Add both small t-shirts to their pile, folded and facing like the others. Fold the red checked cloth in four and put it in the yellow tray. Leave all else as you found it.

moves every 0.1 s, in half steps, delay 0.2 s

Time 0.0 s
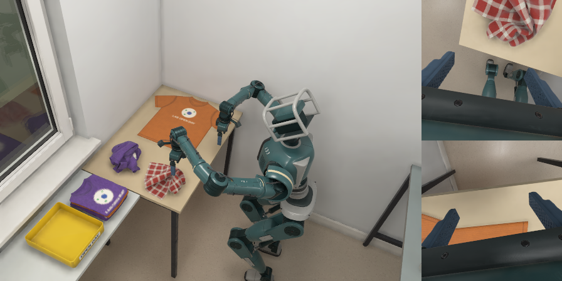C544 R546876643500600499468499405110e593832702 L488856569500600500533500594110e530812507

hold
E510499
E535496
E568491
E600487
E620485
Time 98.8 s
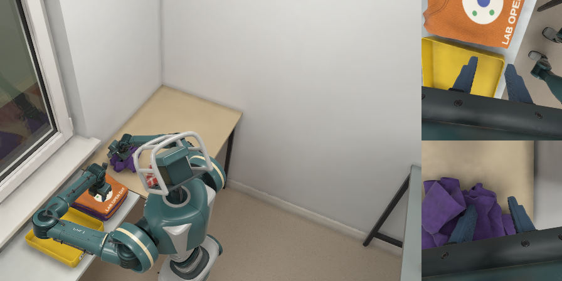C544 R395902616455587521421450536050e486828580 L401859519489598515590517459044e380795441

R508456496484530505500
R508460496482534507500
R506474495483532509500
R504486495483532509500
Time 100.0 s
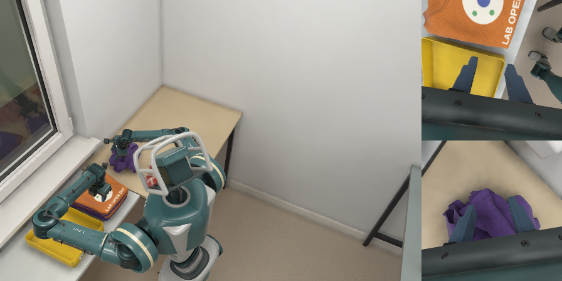C544 R397892614456587521465462586050e491823584 L401859519489598515590517459044e380796441

R501500498484532508497
R501500498484534508500
R501498498484534508500
R500498500484532508500
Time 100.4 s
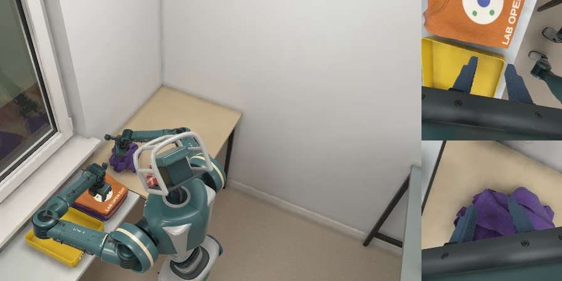C544 R397891613455587520493474596047e492823585 L401860519489598515590517459044e380796441

R500500500484532508500
R500500497484532508500
R500500497483532509500
R500500500483534509500
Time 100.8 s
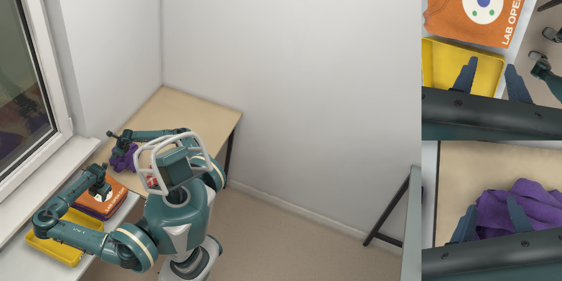C544 R397891613456587521519486597047e493824585 L401860519489598515590517459044e380796441

R500500500485528506500
hold
hold
hold
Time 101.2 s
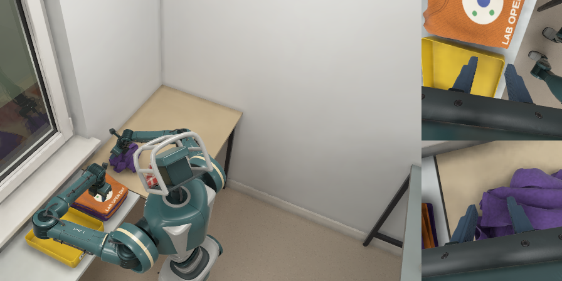C544 R397891613455587520541500591047e493825585 L401860519489598515590517459044e380796441

R497512500
R496524502
R496528502
R494528501
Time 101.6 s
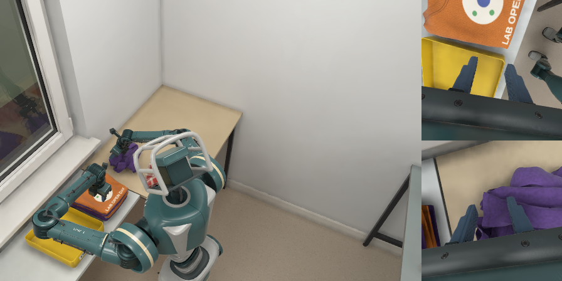C544 R397892613455587520542501591047e492825584 L401859519489598515590517459044e380796441

R494528501501500498500
R495528504
R494528501
R496526502
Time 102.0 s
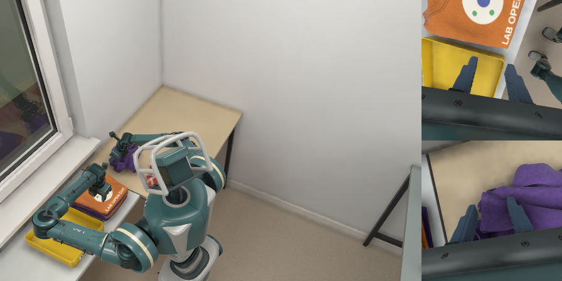C544 R396898613456587520542501591047e490828582 L401860519489598515590517459044e380796441

R497516500
hold
R500502500
hold
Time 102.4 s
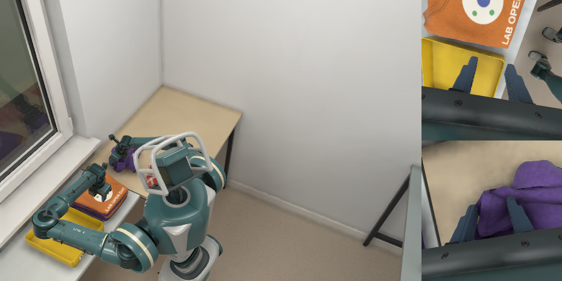C544 R395903614456588521542500591047e487831580 L401860519489598515590517459044e380796441

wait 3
R500502500500500500492
hold
hold
R497502500
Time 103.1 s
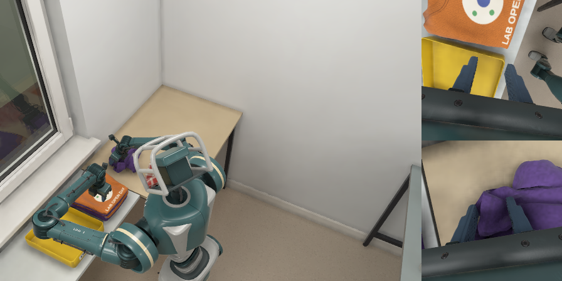C544 R395903614456587521542500591041e487831580 L401860519489598515590517459044e380796441

R497502500500500500496
hold
R500502500
hold
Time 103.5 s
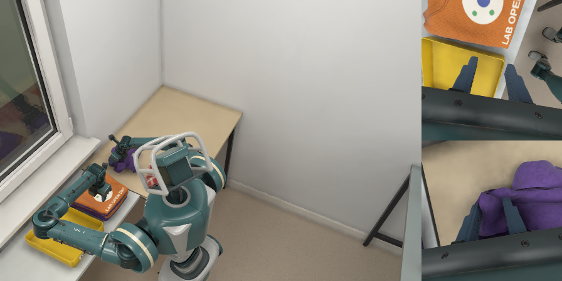C544 R395904614456587521542500591035e486831579 L401860519489598515590517459044e380796441

R500502500500500500493
hold
R498502499
hold
R500502500500500500495
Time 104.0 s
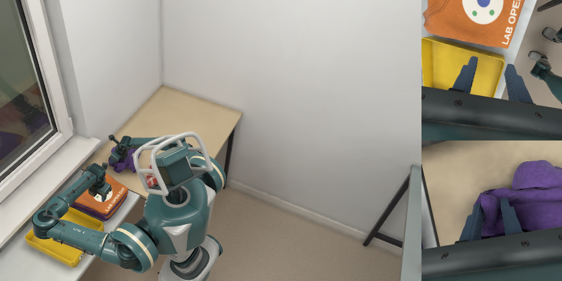C544 R395904614456587521542499591028e486831579 L401860519489598515590517459044e380796441

R499502502
hold
R500502500
R500502500500500500495
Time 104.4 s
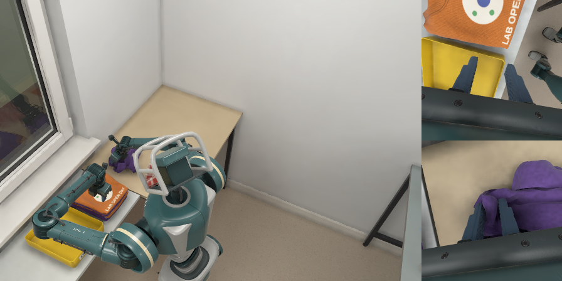C544 R395904614456587521542499591023e486831579 L401860519489598515590517459044e380796441

hold
hold
R500502500
R499502502500500500494
